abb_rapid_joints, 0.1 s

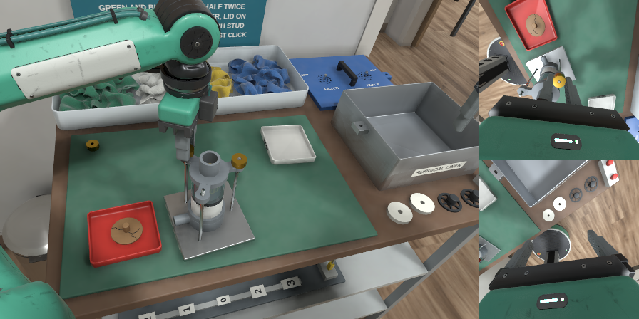R joints 107 44 -88 100 -75 102 -122, 571 -220 260, 0 0 -100, 0 -100 0, 110. L joints 95 61 -82 119 98 -100 -34, 487 286 176, -1 -1 -100, 100 -6 -1, 23. Torso joints 592. Base. Camera 77 190 591, 70 1 -72, 13 -98 12
T_ROB_R: MoveAbsJ [107.1,44.4,-87.8,100.3,-75.3,101.6,-122.3], vmax, fine, tool0;
T_ROB_R: g_MoveTo 110.0;
T_ROB_L: MoveAbsJ [94.5,60.9,-81.6,119.4,98.5,-99.6,-34.3], vmax, fine, tool0;
T_ROB_L: g_MoveTo 23.1;
Set_torso [592.1];
Set_base [0.0,0.0,0.0];

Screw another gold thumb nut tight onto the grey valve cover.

T_ROB_R: MoveAbsJ [106.9,44.5,-87.9,100.5,-75.5,101.3,-122.3], vmax, fine, tool0;
T_ROB_L: MoveAbsJ [92.9,61.0,-80.0,119.9,97.4,-99.9,-61.6], vmax, fine, tool0;
T_ROB_L: g_MoveTo 13.1;
Set_torso [594.6];
Set_base [0.0,0.2,0.0];
